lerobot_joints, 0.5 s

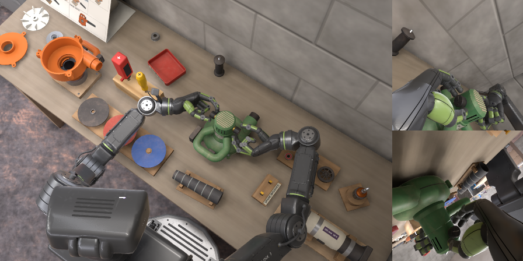R joints 58 19 -50 47 122 -101 150, 518 -38 144, 6 100 0, -88 6 -48, 30, tips 15 24 124, 24 69 125, 6 70 125, -10 40 66, -21 39 60. L joints 16 20 -12 89 98 -48 22, 525 76 146, -7 -100 0, -99 7 9, 30, tips 15 -24 125, 24 -70 125, 6 -69 126, -10 -40 66, -22 -39 60. Torso joints 450. Base. Camera 92 -218 1363, 27 23 -93, 55 -83 -5
{"right_j1.pos": 57.6, "right_j2.pos": 19.4, "right_j3.pos": -49.6, "right_j4.pos": 46.9, "right_j5.pos": 121.6, "right_j6.pos": -101.2, "right_j7.pos": 150.1, "right_grip.pos": 32, "right_thumb_x.pos": 15.3, "right_thumb_y.pos": 24.0, "right_thumb_z.pos": 124.1, "right_index_x.pos": 23.7, "right_index_y.pos": 69.2, "right_index_z.pos": 124.9, "right_middle_x.pos": 5.9, "right_middle_y.pos": 69.8, "right_middle_z.pos": 125.2, "right_ring_x.pos": -9.9, "right_ring_y.pos": 40.3, "right_ring_z.pos": 65.7, "right_little_x.pos": -21.5, "right_little_y.pos": 39.0, "right_little_z.pos": 59.6, "left_j1.pos": 16.2, "left_j2.pos": 19.9, "left_j3.pos": -11.6, "left_j4.pos": 88.8, "left_j5.pos": 98.1, "left_j6.pos": -48.1, "left_j7.pos": 21.9, "left_grip.pos": 32, "left_thumb_x.pos": 15.1, "left_thumb_y.pos": -24.4, "left_thumb_z.pos": 124.5, "left_index_x.pos": 24.2, "left_index_y.pos": -69.8, "left_index_z.pos": 125.0, "left_middle_x.pos": 6.2, "left_middle_y.pos": -69.5, "left_middle_z.pos": 125.8, "left_ring_x.pos": -10.0, "left_ring_y.pos": -39.9, "left_ring_z.pos": 66.0, "left_little_x.pos": -21.5, "left_little_y.pos": -39.3, "left_little_z.pos": 59.7, "t1.pos": 449.5, "forward.pos": 0.0, "left.pos": 0.0, "turn_left.pos": 0.0}

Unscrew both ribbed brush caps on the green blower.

{"right_j1.pos": 57.1, "right_j2.pos": 20.8, "right_j3.pos": -49.5, "right_j4.pos": 51.0, "right_j5.pos": 119.5, "right_j6.pos": -98.5, "right_j7.pos": 148.1, "right_grip.pos": 18, "right_thumb_x.pos": 15.4, "right_thumb_y.pos": 30.5, "right_thumb_z.pos": 124.1, "right_index_x.pos": 23.7, "right_index_y.pos": 62.5, "right_index_z.pos": 125.0, "right_middle_x.pos": 5.9, "right_middle_y.pos": 63.1, "right_middle_z.pos": 124.9, "right_ring_x.pos": -10.0, "right_ring_y.pos": 40.4, "right_ring_z.pos": 65.3, "right_little_x.pos": -21.2, "right_little_y.pos": 39.1, "right_little_z.pos": 59.7, "left_j1.pos": 16.9, "left_j2.pos": 21.9, "left_j3.pos": -13.5, "left_j4.pos": 90.1, "left_j5.pos": 95.3, "left_j6.pos": -47.7, "left_j7.pos": 30.3, "left_grip.pos": 8, "left_thumb_x.pos": 16.5, "left_thumb_y.pos": -42.9, "left_thumb_z.pos": 119.7, "left_index_x.pos": 22.6, "left_index_y.pos": -58.5, "left_index_z.pos": 123.1, "left_middle_x.pos": 6.2, "left_middle_y.pos": -57.7, "left_middle_z.pos": 122.4, "left_ring_x.pos": -10.0, "left_ring_y.pos": -39.9, "left_ring_z.pos": 64.0, "left_little_x.pos": -21.0, "left_little_y.pos": -39.3, "left_little_z.pos": 57.7, "t1.pos": 449.5, "forward.pos": 0.1, "left.pos": 0.1, "turn_left.pos": 0.0}
